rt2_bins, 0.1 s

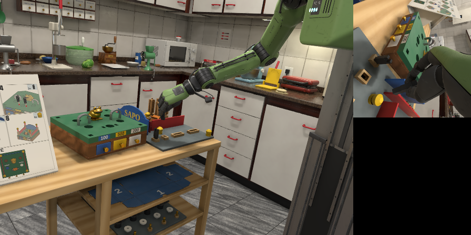R 391 -458 921, 28 -56 -78, 91 42 2, 0, tips 13 39 123, 23 56 125, 7 45 63, -10 43 56. Base. Camera 658 620 1225, -28 -92 -28, -96 26 12

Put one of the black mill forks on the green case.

0 131 123 134 130 126 123 255 128 128 128 128 128 128 128 128 128 128 128 128 128 128 128
